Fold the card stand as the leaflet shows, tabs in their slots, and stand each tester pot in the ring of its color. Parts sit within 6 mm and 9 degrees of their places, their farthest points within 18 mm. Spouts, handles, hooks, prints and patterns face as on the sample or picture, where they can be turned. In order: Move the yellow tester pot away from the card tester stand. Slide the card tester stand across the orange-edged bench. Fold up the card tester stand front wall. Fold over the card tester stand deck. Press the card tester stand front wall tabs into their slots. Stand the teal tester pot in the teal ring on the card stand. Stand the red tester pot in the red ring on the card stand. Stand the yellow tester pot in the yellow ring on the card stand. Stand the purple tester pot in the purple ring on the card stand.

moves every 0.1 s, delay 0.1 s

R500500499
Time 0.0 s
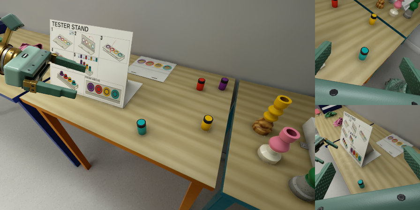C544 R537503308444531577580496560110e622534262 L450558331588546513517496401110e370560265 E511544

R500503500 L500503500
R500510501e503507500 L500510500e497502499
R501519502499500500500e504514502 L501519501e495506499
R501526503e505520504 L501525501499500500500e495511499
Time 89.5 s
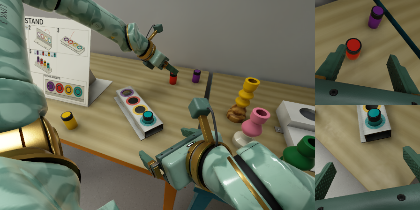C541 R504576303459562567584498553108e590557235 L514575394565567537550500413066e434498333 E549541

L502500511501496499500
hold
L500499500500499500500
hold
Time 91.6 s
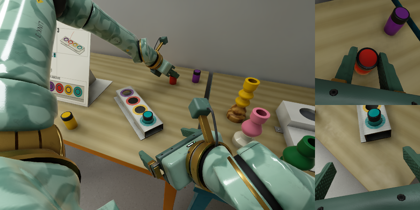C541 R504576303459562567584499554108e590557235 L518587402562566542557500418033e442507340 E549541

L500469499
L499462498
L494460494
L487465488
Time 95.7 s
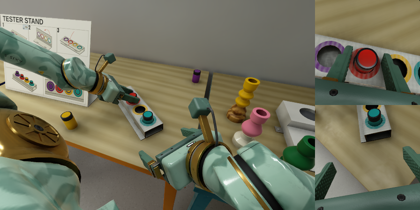C541 R504576303459562567584499554108e590557235 L479585359564566540553500415047e399500306 E549541

L495459496500504501512
L486460493500509502500e494487463
L478465489500515504507e488497463
L473469487500518504500e486504468
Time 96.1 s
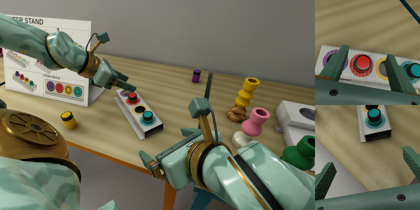C541 R504576303458561567584499554108e590557235 L475570357565567535547501412059e399492294 E549541

L471473486500519505500e485510474
L471479486500520505500e483518482
L471485486500520505500e483523489
L470492486500519505500e484525495
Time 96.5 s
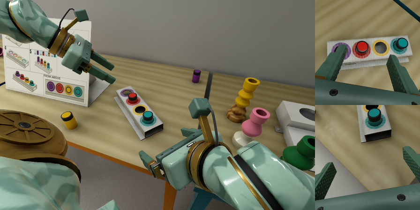C541 R504576303459561567584499554108e590557235 L462558351567572515518504402066e391498281 E549541

L470497486500519505500e485526499
L470502486500519506500e488522502
L470506487499519506500
L470511487499519506500
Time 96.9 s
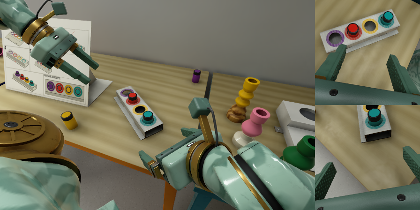C541 R504576303459561567584498554108e590557235 L451556346565576500494505400066e386506280 E549541

L469517487500520506500
L469524486500520506500
L469529487500519506500
L470530488500518505500
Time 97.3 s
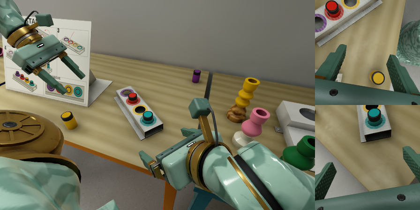C541 R504576303459561567584498554108e590558235 L438563340556581483466503406066e386507281 E549541

L472529489500517505500
L479522491500514504500
L486515494500509503500
L493507497500505502500
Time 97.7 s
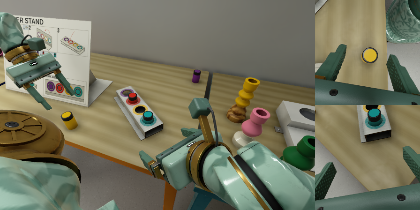C541 R504576303459562567584498554108e590557235 L427574336546584471445501416066e386507283 E549541

hold
L499500499
hold
L500501499
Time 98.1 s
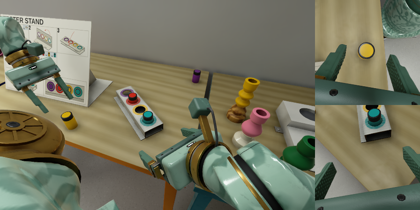C541 R504576303459562567584498554108e590557235 L425576335543585469442500419066e386507284 E549541

L504506498
L507513495500500500495
L509520493
L509523493500499500489
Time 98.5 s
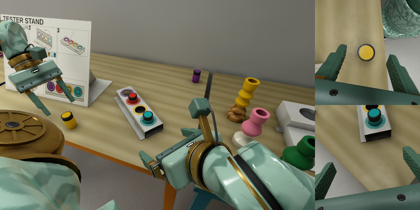C541 R504576303459562567584498554108e590557235 L427580334543585469442500419061e386509285 E549541

L506520496
L502514498500500500500
L500507499
hold
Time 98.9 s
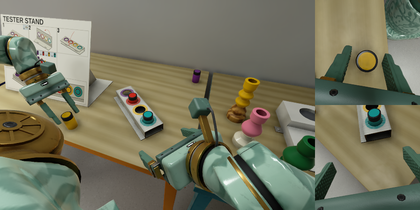C541 R504576303459562567584498554108e590557235 L429587332543585469442500418050e385511286 E549541

L500500500
L500500500500500500476
hold
hold
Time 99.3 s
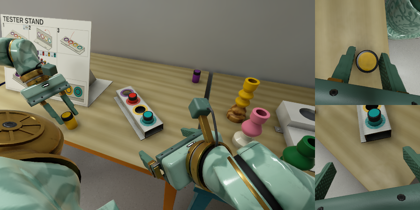C541 R504576303459562567584498554108e590557235 L430588332543585469442500419033e385511286 E549541

hold
L500498499
L500490500
L499480500500500500504
L499469499
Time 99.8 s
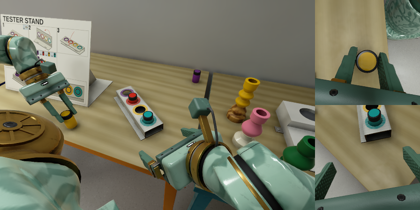C541 R504576303459562567584498554108e590557235 L430586332543585469442500419033e385510286 E549541

L501462499
L509461502
L518467506
L531482512
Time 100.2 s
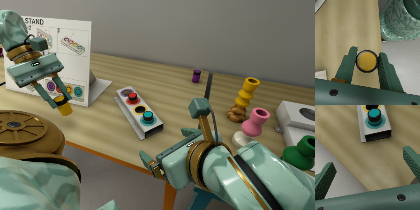C541 R504576303459561567584498554108e590557235 L432571333543585469442500418033e387505283 E549541

L542496517
L547504519e504514537
L548505519
L548504519501500499500
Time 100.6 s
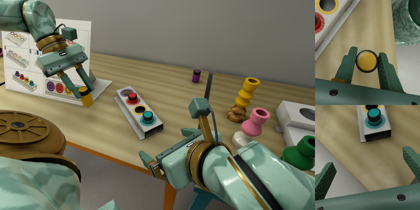C541 R504576303459562567584498553108e590557235 L449569340542585468442499419033e389506294 E549541

L547504519
L546504518
L542503517
L531502513
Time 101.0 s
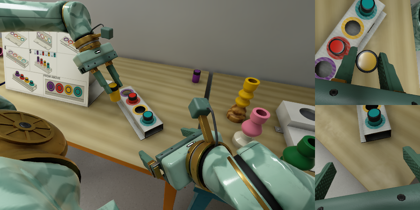C541 R504576303459562567584498553108e590557235 L471571349542585469441499419033e396515315 E549541

L520502509500500499500
L510501504
L504500501
hold
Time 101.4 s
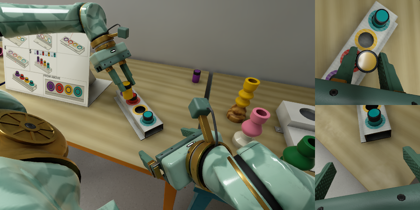C541 R504576303459562567584498554108e590557235 L476571351543585468441500419033e399518319 E549541

hold
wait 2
L506499494
L514500489
L521502485
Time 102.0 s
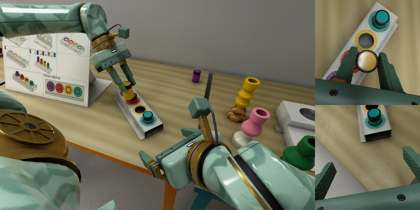C541 R504576303459562567584498554108e590557235 L477571351543585469442500419033e399518320 E549541

L523505484
L517512488
L507518494
L501517498
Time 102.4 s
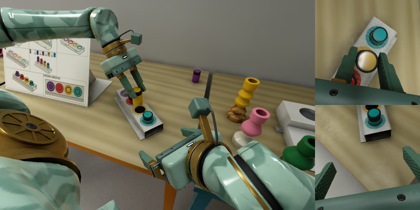C541 R504576303459562567584498554108e590557235 L486575345543585469441500419033e401522323 E549541

L500514499
L500515500
L500516500
L499516500
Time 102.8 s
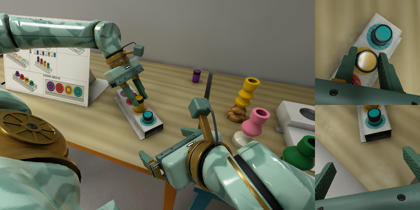C541 R504576303459562567584498554108e590557235 L486582344543585469441500419033e401523324 E549541

L499514499500500500514
L499508499
hold
L500500500
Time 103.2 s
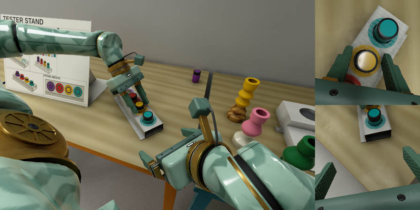C541 R504576303459562567584498554108e590557235 L486587344543585468441500419047e402524325 E549541

L500498500
L500489500
L500478500e497500497
L504467503500498500500e499500499
L509464508500495500505e503503504
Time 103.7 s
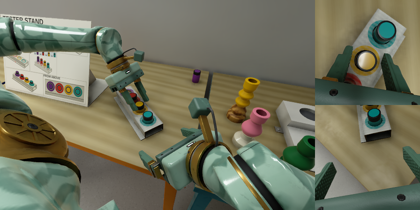C541 R504576303459562567584499554108e590557235 L486583345543585469441500419047e401524324 E549541

L520475519500489499500e511515514
L531490530500484499504
L536500536500481498500
L537502537500480498503
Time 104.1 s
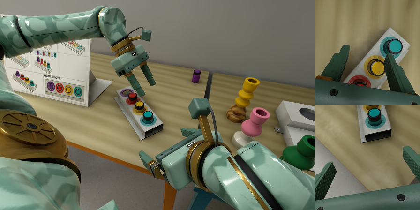C541 R504576303459562567584498554108e590557235 L494573353547585476454500411056e405531330 E549541

L536501537500480498500
L536502538500480498504e540539520
L537503537500480498500e538525516
L536502537500480498503e539518514
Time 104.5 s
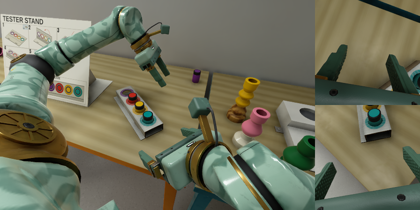C541 R504576303459562567584498553108e590557235 L511574370555583491484500401063e424553341 E549541

L536502538501479499500
L536503538501479499500
L536503537501480498500
L535502537501480498500
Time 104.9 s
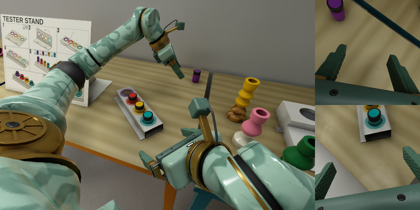C541 R504576303459562567584498553108e590557235 L525575384556583506510500401066e437557345 E549541

L533502536501481499500
L530502532501483499500
L524501525501486499500
L516501517501490499500
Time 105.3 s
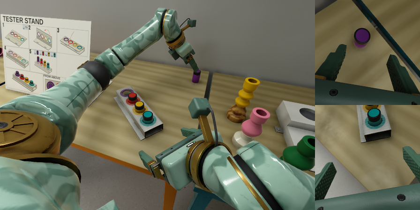C541 R504576303459562567584498553108e590557235 L539576399554582520536499407066e454557347 E549541

L507500509
L502500503
hold
hold
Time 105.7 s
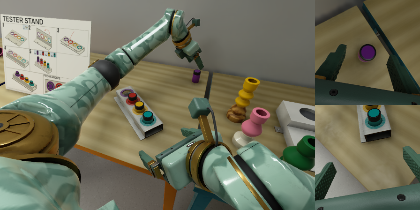C541 R504576303459562567584498554108e590557235 L543576404553581525544499410066e460557347 E549541

L504506500
L508513501500499500495
L511520502
L511523502500500500489
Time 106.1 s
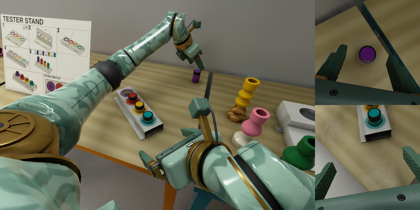C541 R504576303459562567584498554108e590557235 L545579404553581526544500410061e462558347 E549541

L507520501
L502514500
L500507500
hold
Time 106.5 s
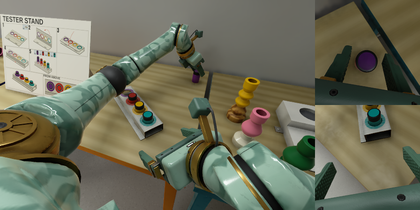C541 R504576303459562567584498554108e590557235 L548588405552581526544500410050e464561346 E549541

L500499499
L499499499501500500476
hold
L500499500500500500500
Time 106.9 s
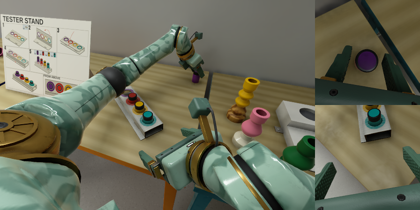C541 R504576303459562567584498554108e590557235 L548588405553581526544500410036e464562346 E549541

L500499500
L500497499
L499490499500500500493
L499479500
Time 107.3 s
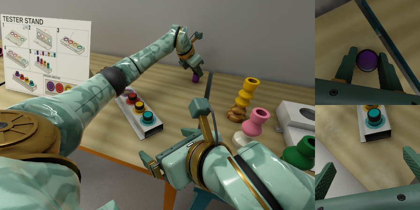C541 R504576303459562567584499554108e590557235 L548588405552581526544500410033e464561346 E549541

L500468499e505487503
L499460498
L492461495500497500500
L482465491500492500500
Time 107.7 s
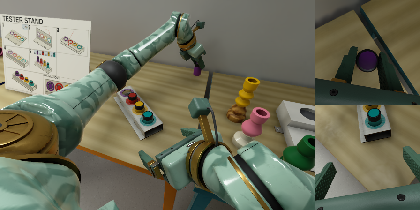C541 R504575303459562567584499554108e590557235 L548576404552581526544500410033e465556347 E549541

L471480485500487500500e465495502
L463494480500484500500e454500500
L459502477499483500500
L457503477499482500500
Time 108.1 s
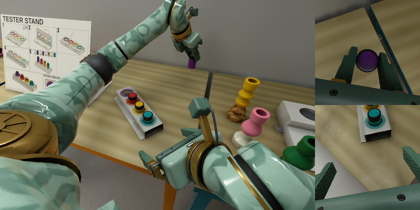C541 R504576303458561567584499554108e590557235 L537567399547581535559501419033e453553348 E549541

L457502477499482500500
L457502476499482501500
L458503476499481501500
L458503477500481500500
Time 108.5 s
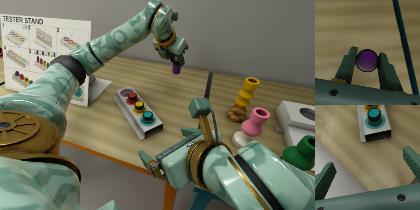C541 R504576303458561567584499554108e590557235 L519568390537581546578500438033e434552345 E549541

L457502477500482500500
L456502476499482501500
L457502476499481501500
L457503476499481500500
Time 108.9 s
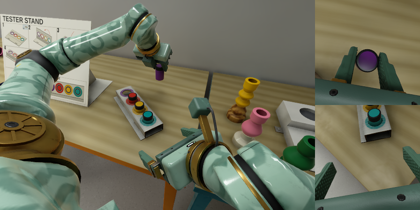C541 R504576303458561567584499554108e590557235 L501569380523581554592500461033e419546340 E549541

L457503476499481500500
L456502476500481501500
L459502477500482501500
L463503478499484500500
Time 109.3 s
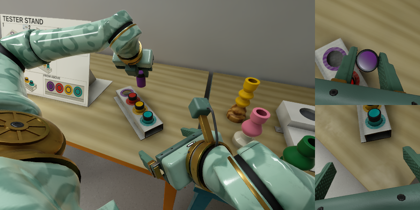C541 R504576303458561567584499554108e590557235 L481570369505581559600500491033e404533329 E549541

L471502483499488500500
L480501489499492500500
L490500495500496500500
hold
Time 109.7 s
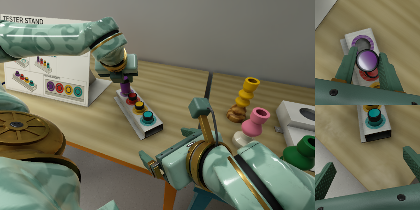C541 R504576303459561567584499554108e590557235 L470571363497581559600500506033e400528324 E549541

hold
hold
L499500508
L499500516
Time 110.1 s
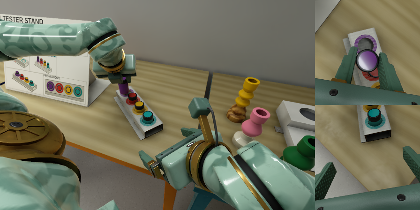C541 R504576303459562567584498554108e590557235 L470571363496581559600500507033e399527323 E549541

L498504522
L498507523
L499513515
L500517506
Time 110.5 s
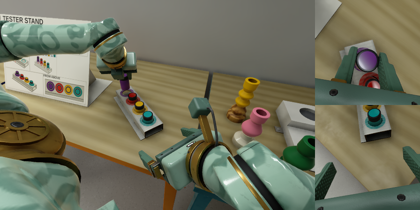C541 R504576303459562567584498554108e590557235 L469575373496581558600500507033e400528324 E549541

L500516500
L500513499
L500514499
L500516499
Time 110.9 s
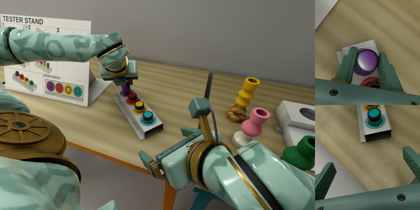C541 R504576303459562567584498554108e590557235 L469581373496581559600500507033e400529325 E549541

L500515500
L500513499500499500514
L500507499
L499502499
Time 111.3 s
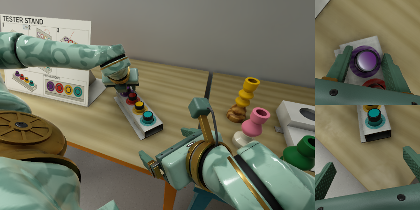C541 R504576303459562567584498554108e590557235 L469587373496581559600500508047e401530326 E549541

hold
L499498499
L500489499
L500478500500500500510
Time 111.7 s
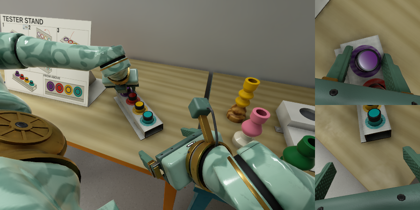C541 R504576303459562567584498554108e590557235 L469587373495581559600500508047e401530326 E549541

L500465500
L500456499500500500540
L500452499500501500540
L500453499500500500523
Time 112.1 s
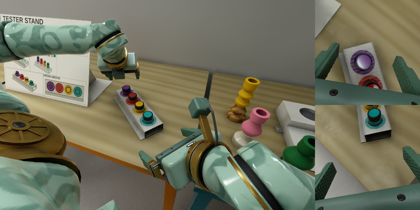C541 R504576303459561567584498554108e590557235 L469571373496581559600500508097e400528325 E549541

L500463500500500500500
L500475500
L499488500
hold
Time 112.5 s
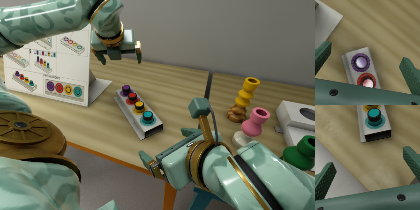C541 R504576303459562567584498554108e590557235 L469558373496581558600500507110e401527325 E549541

L500499500
hold
hold
hold
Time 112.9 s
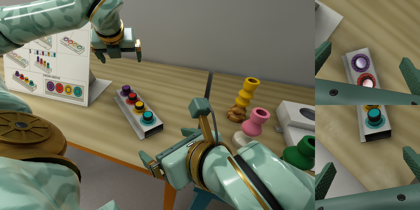C541 R504576303459562567584498554108e590557235 L469557373496581558600500508110e402527326 E549541

hold
hold
hold
hold
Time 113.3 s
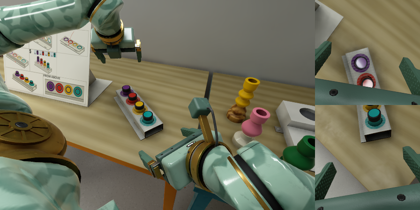C541 R504576303459562567584498554108e590557235 L469557373496581558600500508110e402527326 E549541

hold
hold
hold
hold
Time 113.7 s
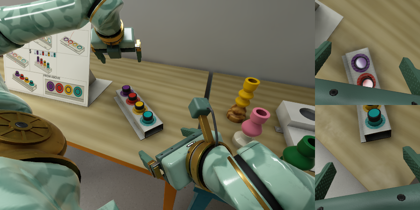C541 R504576303459562567584498554108e590557235 L469557373496581558600500507110e402527326 E549541

done
